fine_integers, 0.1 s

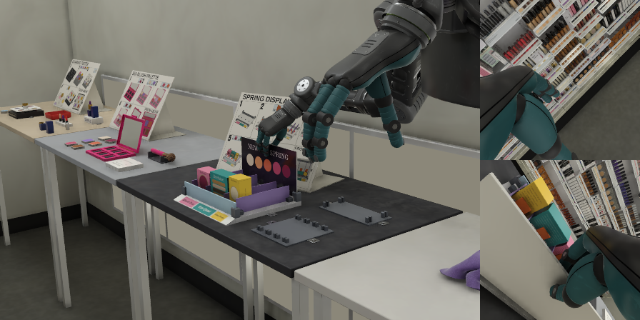R 141 -825 140, 14 -43 -89, 97 26 3, 0, tips 15 38 124, 23 52 125, 6 53 124, -10 43 56. L 460 302 433, 0 0 -100, -100 0 0, 96, tips 15 12 123, 21 -106 124, 4 -106 125, -12 -107 122. Base. Camera 841 990 617, -31 -92 -25, -94 33 -4
14059,-82528,14001,16757,21589,-3593,0,1486,3831,12374,2338,5212,12500,618,5269,12395,-989,4281,5577,46047,30163,43266,-22214,22212,0,9600,1512,1203,12308,2108,-10567,12423,402,-10620,12530,-1250,-10691,12154,0,0,0

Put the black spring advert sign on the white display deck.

13986,-82664,13563,16795,21667,-3608,0,1634,5103,11920,2191,4584,12252,574,4748,12173,-987,4284,5570,46042,30160,43275,-22218,22209,-3,9600,1512,1203,12308,2108,-10567,12423,402,-10620,12530,-1250,-10691,12154,-1,-5,0
